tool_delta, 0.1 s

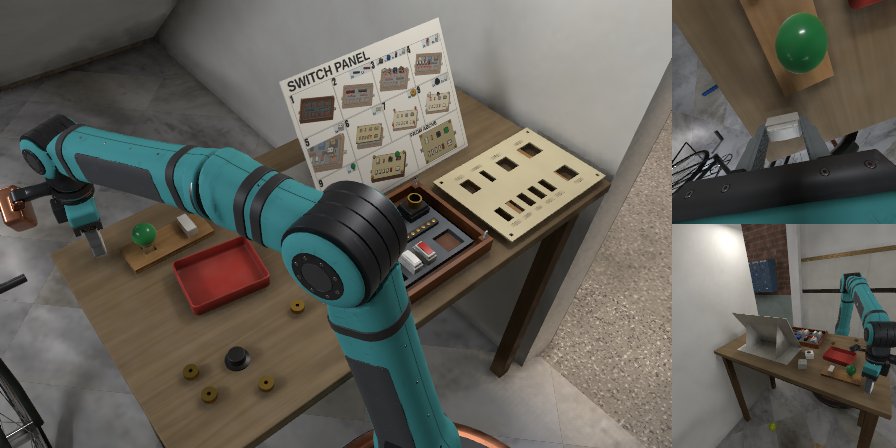R -441 825 737, 0 100 0, 45 0 -89, 43. Base. Camera 1710, 1 72 69, 100 -2 0

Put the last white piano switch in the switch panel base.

R518518447500500499491 B500500500
